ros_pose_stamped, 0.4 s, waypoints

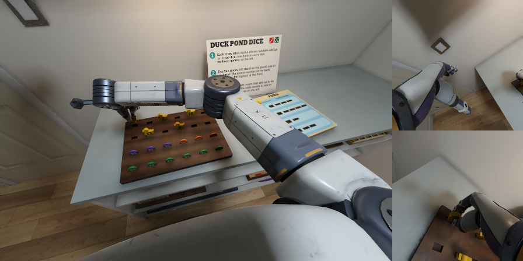R 595 161 866, 0 0 -100, 100 0 0, 8, tips 15 34 124, 24 56 126, 6 58 125, -9 40 58, -21 40 53. L 607 380 1218, 0 0 -100, -100 0 0, 96, tips 15 12 123, 21 -106 124, 4 -106 125, -13 -107 122, -28 -104 102. Base. Head -15 51. Camera 124 -19 1288, 61 -16 -78, -25 -97 0
right_pose: {position: {x: 0.5952, y: 0.1613, z: 0.8658}, orientation: {x: -0.708, y: -0.707, z: 0.000, w: 0.002}}
right_gripper: {position: 0.0079}
right_thumb: {thumb_x: 0.0149, thumb_y: 0.0340, thumb_z: 0.1244}
right_index: {index_x: 0.0243, index_y: 0.0558, index_z: 0.1260}
right_middle: {middle_x: 0.0062, middle_y: 0.0580, middle_z: 0.1252}
right_ring: {ring_x: -0.0094, ring_y: 0.0402, ring_z: 0.0580}
right_little: {little_x: -0.0212, little_y: 0.0400, little_z: 0.0526}
left_pose: {position: {x: 0.6073, y: 0.3802, z: 1.2181}, orientation: {x: 0.707, y: -0.707, z: 0.000, w: 0.000}}
left_gripper: {position: 0.0960}
left_thumb: {thumb_x: 0.0151, thumb_y: 0.0120, thumb_z: 0.1231}
left_index: {index_x: 0.0211, index_y: -0.1057, index_z: 0.1242}
left_middle: {middle_x: 0.0040, middle_y: -0.1062, middle_z: 0.1253}
left_ring: {ring_x: -0.0125, ring_y: -0.1069, ring_z: 0.1215}
left_little: {little_x: -0.0281, little_y: -0.1044, little_z: 0.1022}
base: {forward: 0.0000, left: 0.0000, turn_left: 0.000}
head: {pan: -0.255, tilt: 0.893}

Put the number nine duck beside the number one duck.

right_pose: {position: {x: 0.5691, y: 0.1001, z: 0.9124}, orientation: {x: -0.702, y: -0.712, z: 0.000, w: 0.001}}
right_gripper: {position: 0.0000}
right_thumb: {thumb_x: 0.0160, thumb_y: 0.0440, thumb_z: 0.1216}
right_index: {index_x: 0.0230, index_y: 0.0502, index_z: 0.1242}
right_middle: {middle_x: 0.0059, middle_y: 0.0544, middle_z: 0.1235}
right_ring: {ring_x: -0.0100, ring_y: 0.0410, ring_z: 0.0567}
right_little: {little_x: -0.0211, little_y: 0.0408, little_z: 0.0517}
left_pose: {position: {x: 0.6068, y: 0.3805, z: 1.2178}, orientation: {x: 0.707, y: -0.707, z: 0.000, w: 0.000}}
base: {forward: 0.0000, left: -0.0001, turn_left: 0.000}
